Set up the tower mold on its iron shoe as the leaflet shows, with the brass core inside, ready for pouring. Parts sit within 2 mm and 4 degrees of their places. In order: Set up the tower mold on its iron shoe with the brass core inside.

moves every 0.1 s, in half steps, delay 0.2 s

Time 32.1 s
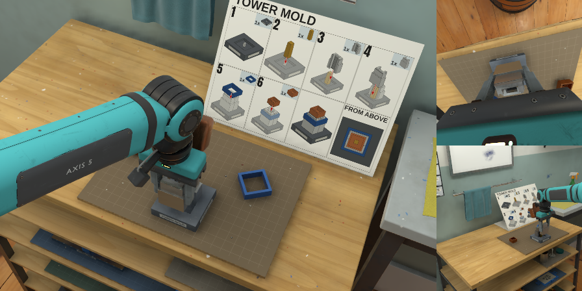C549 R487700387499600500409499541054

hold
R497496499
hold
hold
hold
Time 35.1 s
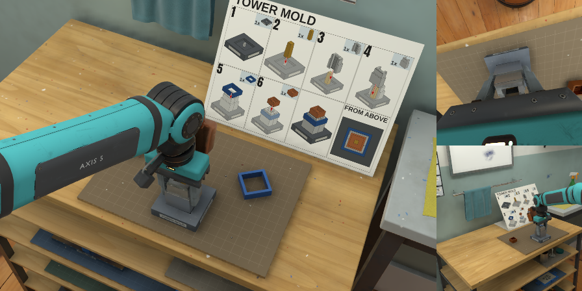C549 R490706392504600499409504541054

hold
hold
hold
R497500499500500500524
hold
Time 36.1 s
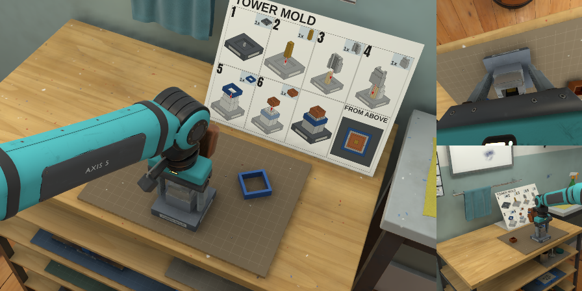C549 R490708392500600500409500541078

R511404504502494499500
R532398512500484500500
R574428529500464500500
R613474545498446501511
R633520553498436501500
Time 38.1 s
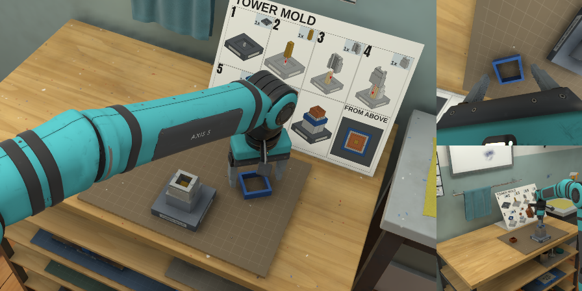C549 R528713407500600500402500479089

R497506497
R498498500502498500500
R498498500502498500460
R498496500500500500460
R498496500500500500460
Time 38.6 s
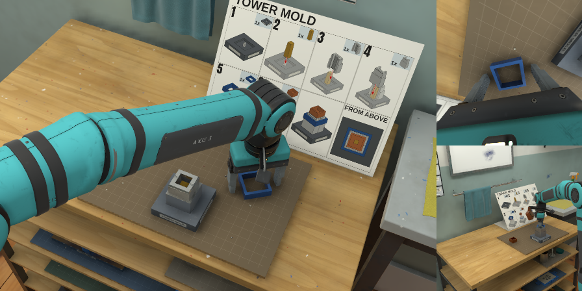C549 R528716407500600500402500478089

R498496500500500500460
R498498500500500500490
R498496500500500500490
R498496500500500500490
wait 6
R496496499
hold
hold
hold
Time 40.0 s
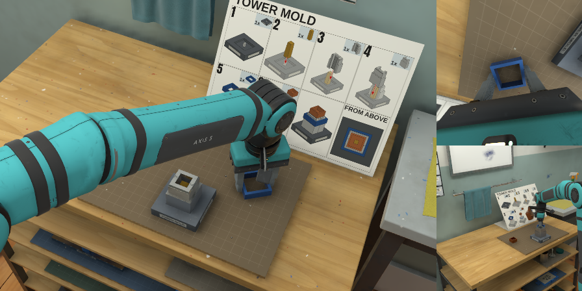C549 R528716407500600500402500478058

R496476499
R492452498500502500500
R477420493500510498500
R458400485498520498500
R431392476496534497500
R407398471494546499500
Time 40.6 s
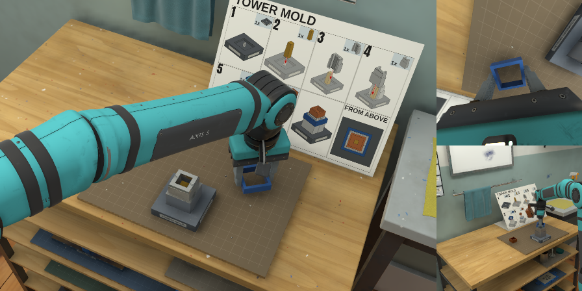C549 R527709407500600500402500480058

R387420462494556497500
R379442460494560496500
R385474461496556496500
R401502467497548496500
R433526477498532499500
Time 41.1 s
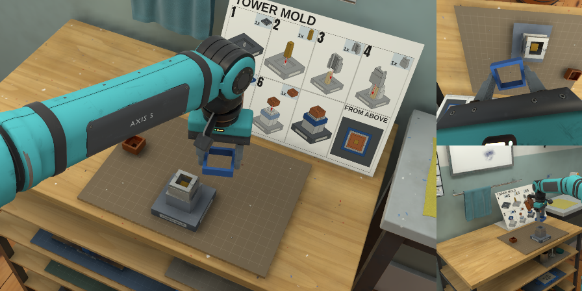C549 R505689400502600496402503518058

R464532488498518501500
R485524495
hold
hold
R499496498
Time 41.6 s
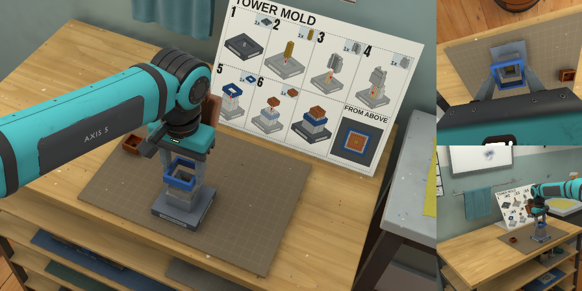C549 R491693395502600494409505541058

hold
hold
hold
hold
R499498498
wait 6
R497500499
R497504499
R499508498
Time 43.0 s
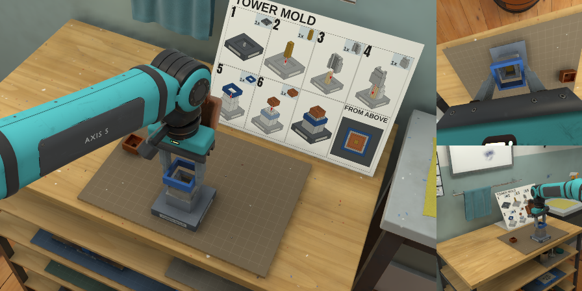C549 R491693395502600494409504541058

R499508498
R497506499502500499500
hold
R498500501
hold
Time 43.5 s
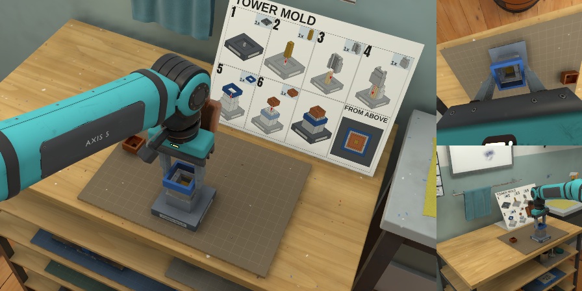C549 R491696395502600494409504541058

R500500496
R499500494
R499500494
R499502498503500501500
R499506498
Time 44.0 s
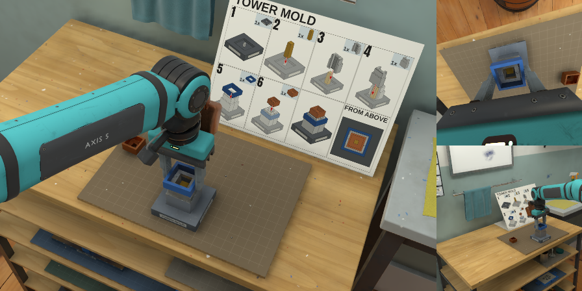C549 R491696394502600495409504541058

R499508498504500500500
R497510499504500500500
R497510499
R497510499503500501500
R497510499503500503500
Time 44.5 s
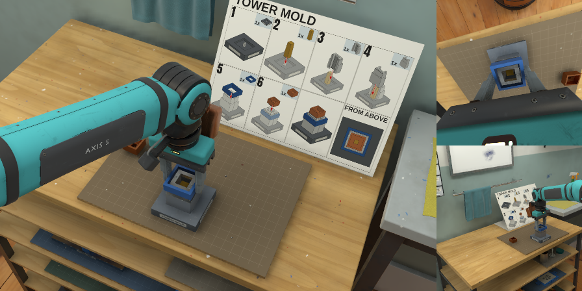C549 R491699394502600497409503541058

R497510499
R498510501503500501500
R498508501503500501500
hold
hold
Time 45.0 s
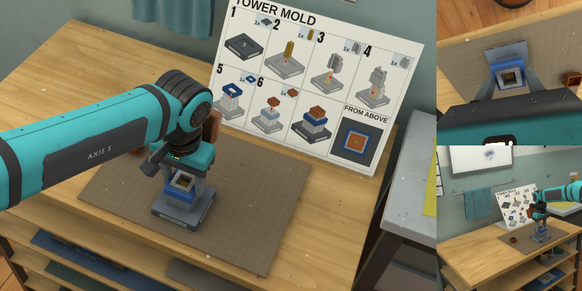C549 R491702395501600499409501541058

hold
R499496498
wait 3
R497498499500500500524
hold
hold
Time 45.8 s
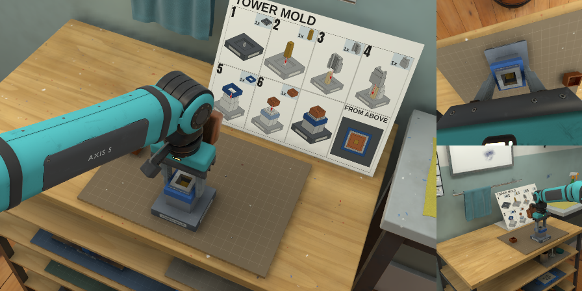C549 R491702395500600500409500541058

hold
R499492498
R499472498
R492452506
R472440530502502499500
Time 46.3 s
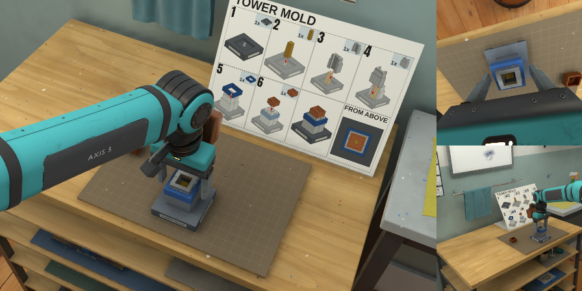C549 R491701395500600500409500541082

R450444560
R428468588500504500500
R416494605498504501485
R411516611500506500500
R413530606501506502500
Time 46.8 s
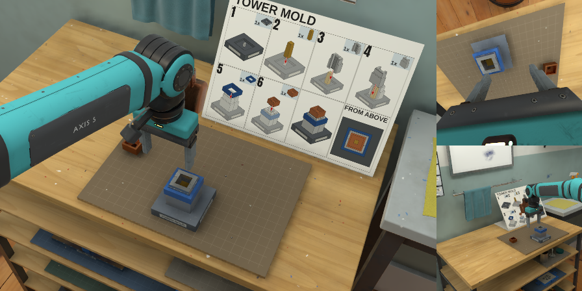C549 R481691407501600500410500543082

R422544594
R436554577501504502500
R458556553
R474548529
R489530513
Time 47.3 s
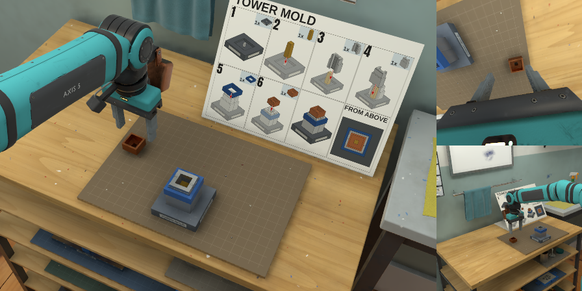C549 R464700429500600499411501546067

R496514502
hold
hold
hold
R499520498
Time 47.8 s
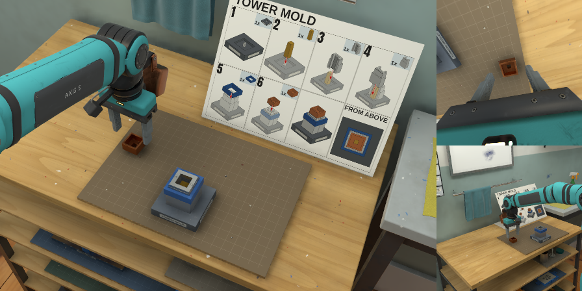C549 R462706432500600500412500547067

R499540498
R499546498
R499536498
R499520498
hold
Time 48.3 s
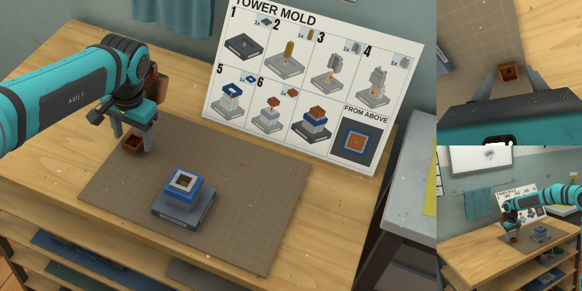C549 R462713432500600500412500547067

hold
R499498498500500500460
R499498498500500500460
R499498498500500500460
R499498498500500500461
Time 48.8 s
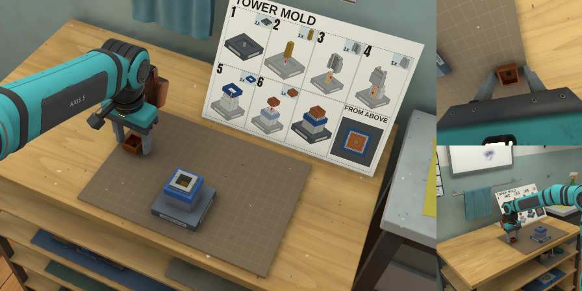C549 R462715432500600500412500547049

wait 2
R502478495
R506454490
R523428470499498498500
R540416447496498497500
R560416421495496498500
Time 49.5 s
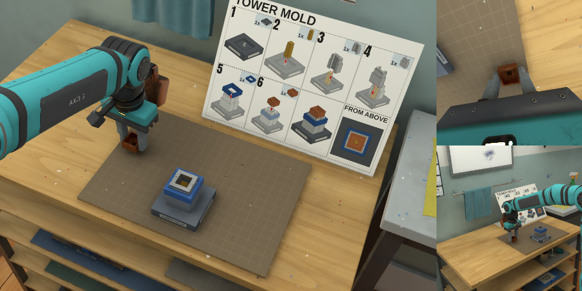C549 R462712431500600500412500547038

R575422405492496497500
R583436395491496496500
R585448393491496496500
R578466399491496495500
R568480411492496497500
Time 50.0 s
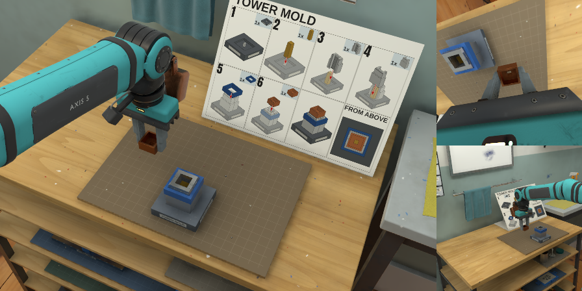C549 R476694414502600496410503544038

R549500435492496497500
R532512459
R515514480
R505506491
hold
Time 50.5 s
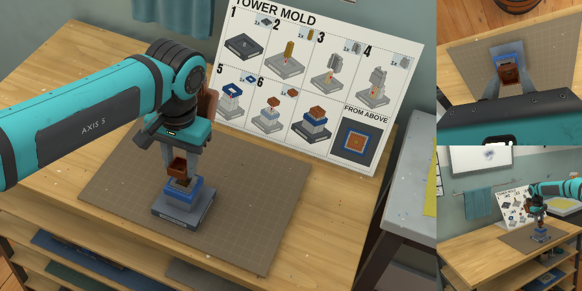C549 R490691396503600491409507541038

hold
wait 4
R499498498
R499502498
R499506498
R499508498
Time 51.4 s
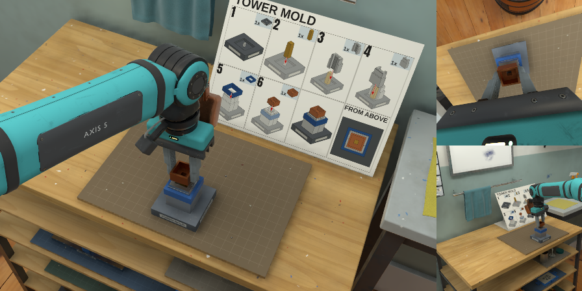C549 R491692395504599490409508541038

R498506501
R497502503
R497500503503500501500
R498502501508500503500
R499506498513500505500
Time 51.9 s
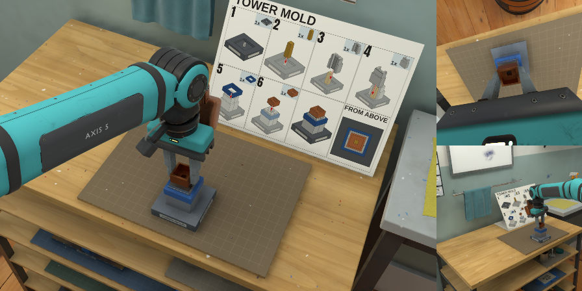C549 R491694395504599490409507541038

R498508496515500504500
R498506496512500503500
hold
R499500498503500501500
hold
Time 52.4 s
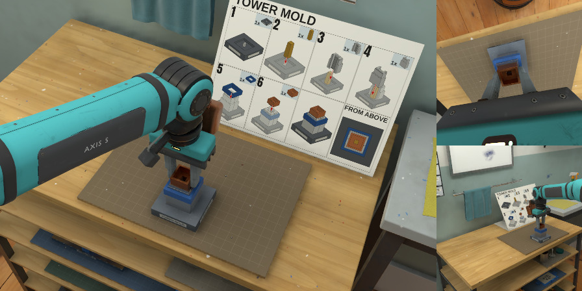C549 R491695395501600500409501541038

hold
R499496498
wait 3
R497498499500500500524
hold
hold
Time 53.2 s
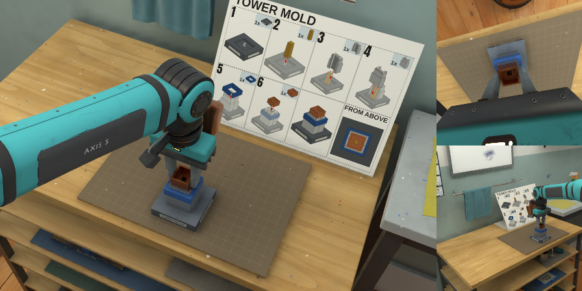C549 R491695395500600500409500541038

hold
R499496498500500500540
R499482498500500500540
R499464498500500500528
R499438498
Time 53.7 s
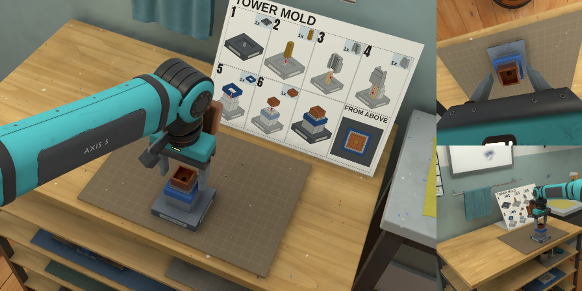C549 R491695395500600500409500541082

R499420498
R498416501
R498422501
R497438499
R499452498
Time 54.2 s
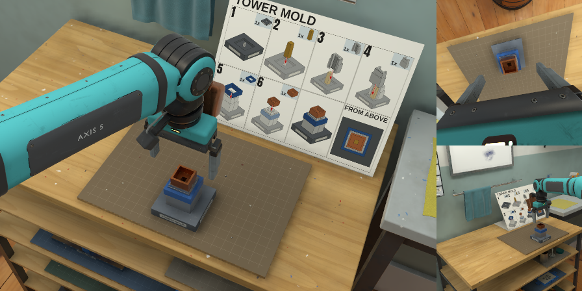C549 R491682395500600500409500541110

R499472498
hold
hold
hold
hold
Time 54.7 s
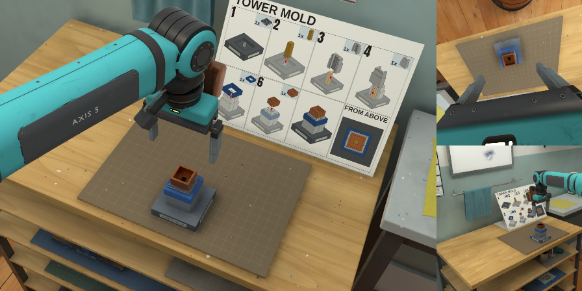C549 R491672395500600500409500541110

hold
hold
hold
hold
hold
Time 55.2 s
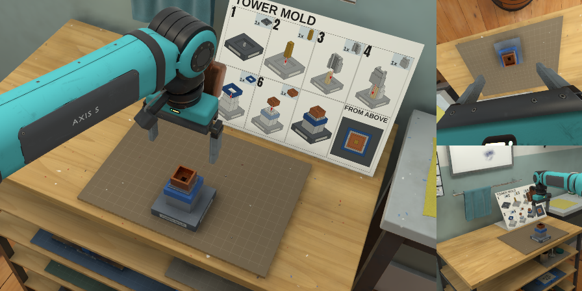C549 R491672395500600500409500541110

hold
hold
hold
hold
hold
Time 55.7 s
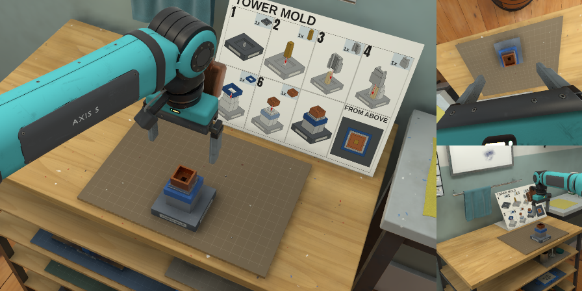C549 R491672395500600500409500541110

done
